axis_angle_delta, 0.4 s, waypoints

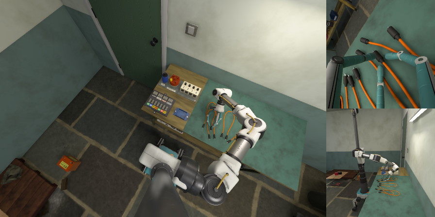R 455 -223 16, -72 -16 -68, 66 15 -73, 25, tips 0 -19 200, 16 9 199, -16 9 199. Base. Camera 43 20 1069, 32 18 -93, 47 -88 0

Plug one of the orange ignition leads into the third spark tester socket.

position: -0.1 -0.1 0.7; rotation: 0.41 0.28 0.87 0.1; gripper: 3.2; thumb: 0.0 0.0 0.0; index: 0.3 0.4 0.1; middle: -0.4 0.5 0.1
base: 0.0 0.0 0.0
